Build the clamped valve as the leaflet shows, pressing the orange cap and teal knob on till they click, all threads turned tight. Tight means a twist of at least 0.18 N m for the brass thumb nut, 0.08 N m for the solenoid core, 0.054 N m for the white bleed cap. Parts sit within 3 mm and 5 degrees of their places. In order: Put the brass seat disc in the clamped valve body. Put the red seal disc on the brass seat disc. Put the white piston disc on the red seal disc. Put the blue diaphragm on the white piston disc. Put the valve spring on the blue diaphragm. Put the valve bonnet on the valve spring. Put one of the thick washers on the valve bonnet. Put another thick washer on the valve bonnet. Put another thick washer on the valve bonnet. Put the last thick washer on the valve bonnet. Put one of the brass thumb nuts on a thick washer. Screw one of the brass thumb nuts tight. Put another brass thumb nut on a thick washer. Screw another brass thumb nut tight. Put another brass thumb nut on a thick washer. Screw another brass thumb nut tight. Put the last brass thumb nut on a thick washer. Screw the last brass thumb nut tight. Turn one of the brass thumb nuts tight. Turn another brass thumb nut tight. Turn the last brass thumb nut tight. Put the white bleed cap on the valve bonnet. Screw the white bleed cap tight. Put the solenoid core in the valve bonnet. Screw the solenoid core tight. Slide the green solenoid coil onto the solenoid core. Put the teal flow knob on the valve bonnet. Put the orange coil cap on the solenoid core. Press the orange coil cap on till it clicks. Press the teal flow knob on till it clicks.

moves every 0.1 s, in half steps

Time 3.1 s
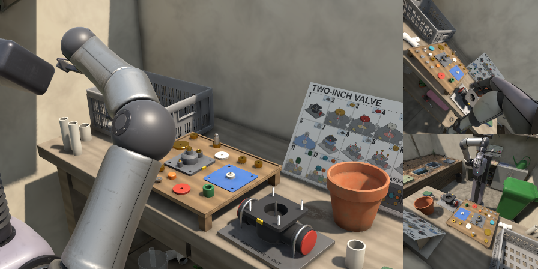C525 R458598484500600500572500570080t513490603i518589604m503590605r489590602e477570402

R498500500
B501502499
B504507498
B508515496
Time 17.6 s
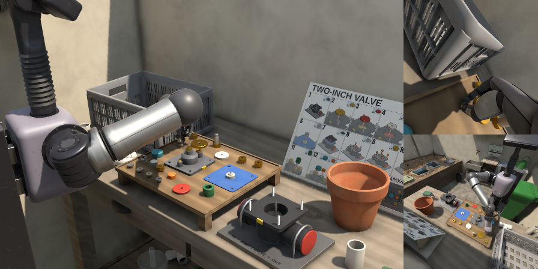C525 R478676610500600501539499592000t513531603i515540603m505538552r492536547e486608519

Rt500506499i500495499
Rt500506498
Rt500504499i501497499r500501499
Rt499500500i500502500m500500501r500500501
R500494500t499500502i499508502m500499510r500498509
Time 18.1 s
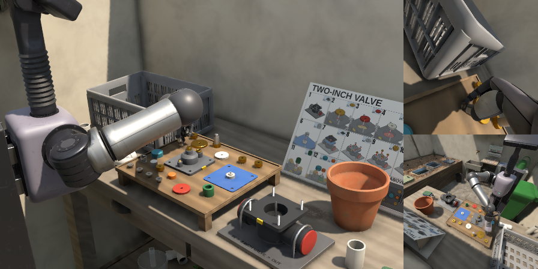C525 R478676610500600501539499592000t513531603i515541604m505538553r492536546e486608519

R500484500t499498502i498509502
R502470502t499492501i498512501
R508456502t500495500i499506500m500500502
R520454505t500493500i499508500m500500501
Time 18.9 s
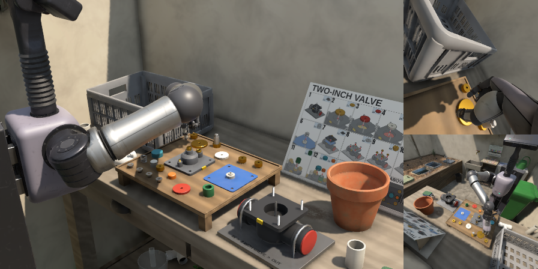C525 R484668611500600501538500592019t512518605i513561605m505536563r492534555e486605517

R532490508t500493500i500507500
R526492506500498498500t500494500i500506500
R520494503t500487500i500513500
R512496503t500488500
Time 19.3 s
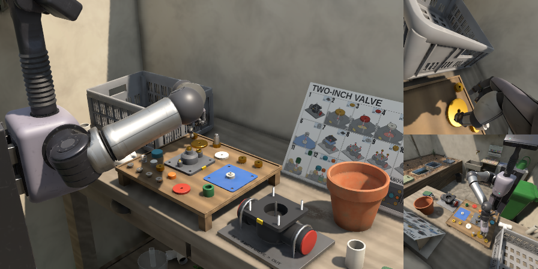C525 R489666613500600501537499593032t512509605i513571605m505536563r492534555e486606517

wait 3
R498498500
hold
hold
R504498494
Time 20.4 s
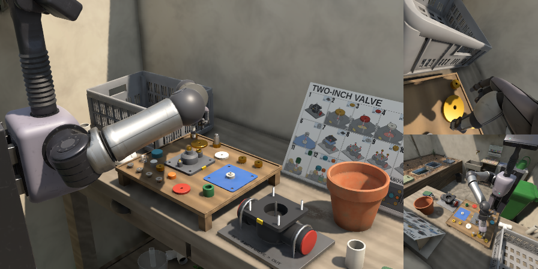C525 R491666611500600501537499593044t512500605i513578605m505536563r492534555e487606516

R502498496
hold
hold
hold
R498512500
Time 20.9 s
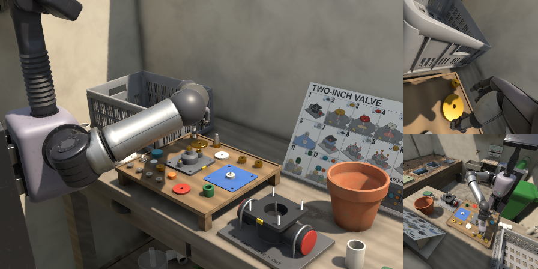C525 R492666611500600501537499593044t512500605i513578605m505536563r492534555e487606515

R498526500498500500500
R498538500
R498542500
R498540500
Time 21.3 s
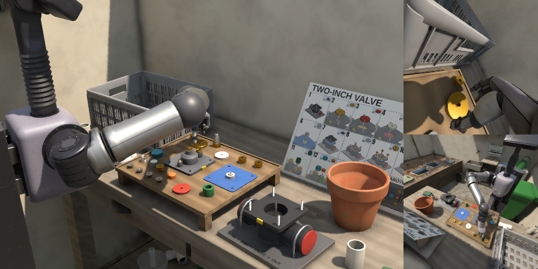C525 R492671611500600501537499593044t512500605i513578605m505536563r492534555e487608516

R498534500
R498530500
R498524500
R498518500
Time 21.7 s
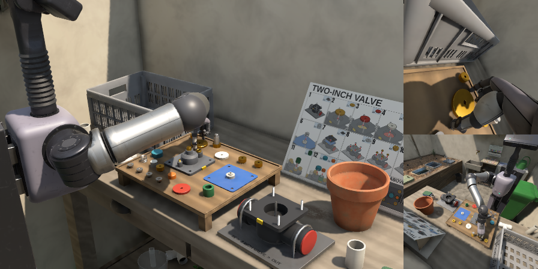C525 R492676611500600501537499593045t512500605i513578605m505536563r492534555e487610517

R498512500
R498510500t500501500
hold
Rt501503500i500495500
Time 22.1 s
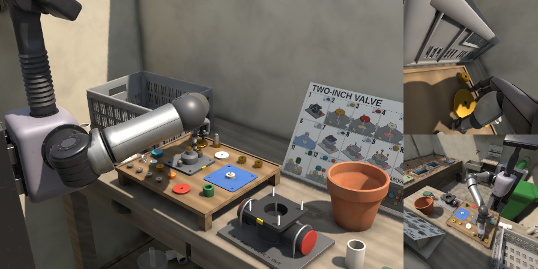C525 R492676611500600500537500593044t512499604i513577605m505536563r492534555e487611517

Rt501504500
Ri500494500
Rt501505500i500494500
Rt501506500i500493500
hold
Rt501502501i500493501
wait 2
Rt501501500i501495500
Rt501501500
Ri501500500
R498510498t501507501i501494500m500500499r500500499
Rt501512501i501490500m500500497r500500497
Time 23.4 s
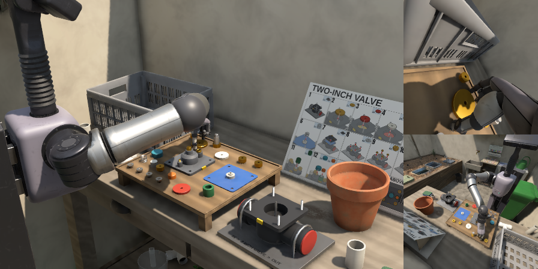C525 R492676611500600501537499593044t512499604i513574605m505536563r492534555e487611517

Rt501514501i501487500
Rt501514501i501487500m500500497
Rt501514500m500500497r500500498
Rt501513500i501490499r500500498
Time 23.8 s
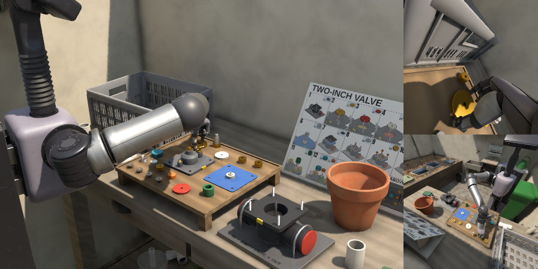C525 R492676611500600501537499593037t512503605i513569606m505537558r492534552e487611517

Ri501490499m500500497r500500498
hold
Rt501513500i501489499m500500497r500500498
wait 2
R500506500m500501498r500501498
R500498500
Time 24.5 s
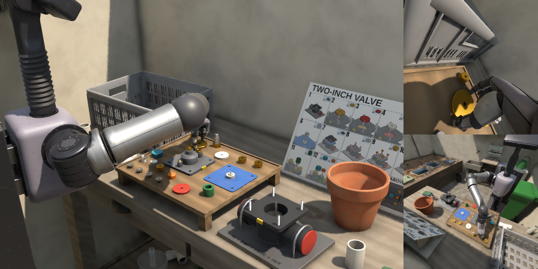C525 R492676611500600501537499593036t512504605i513568605m505537553r492535548e487611517

R500490500
R498478500
R498462500r500501499
R498444500
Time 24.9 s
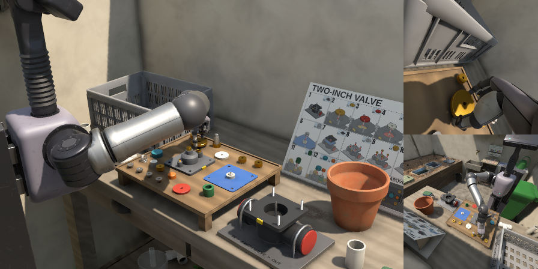C525 R492673611500600501537499593036t512504605i513568606m505538553r492536547e487610516

R498426500
R498410498
R500386492500504500500
R505374478500508500500
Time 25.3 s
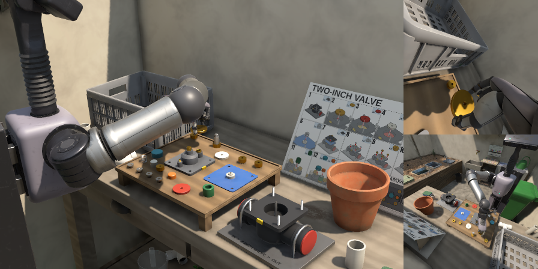C525 R492659610500600501538499593036t513504605i513568606m505538553r492536547e487604514

R519386445500520500500
R533412410500532500500
R545446383500542500500
R552472367500548500500e507474386
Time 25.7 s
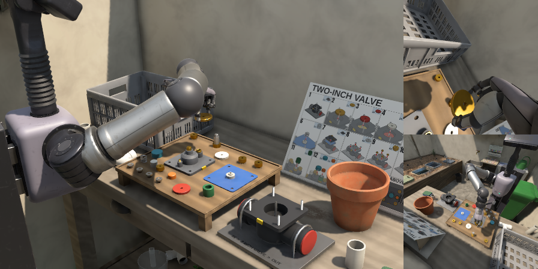C525 R498646597500600501553499585036t513504605i513568606m505538553r492536547e487596504

R554488361500552500500e505484384
R557496359500554500500e501494386
R557498357498554500500
R555498357498552500500
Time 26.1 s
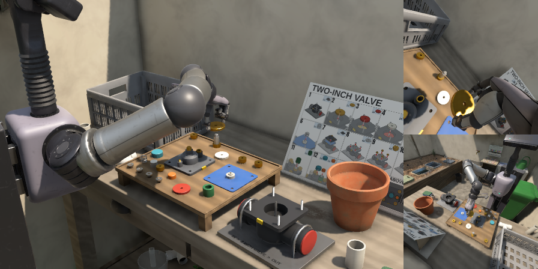C525 R507646575500600501574499567036t513504605i513568606m505538553r492536547e487594486

R555498357498552500500
R555498359500552500500
R557498359500552498500
R557498359500552500500
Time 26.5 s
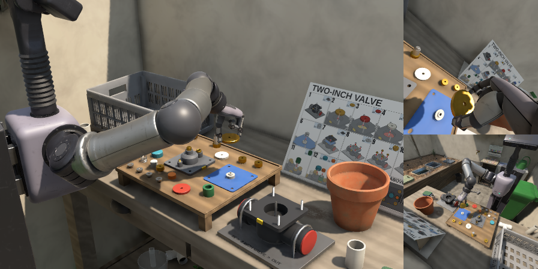C525 R517646553501600501590499544036t513504605i513568606m505538553r492536547e485596469

R556496361498552500500
R554498363498552500500
R552498367498550500500
R550498373498548500500e476542432
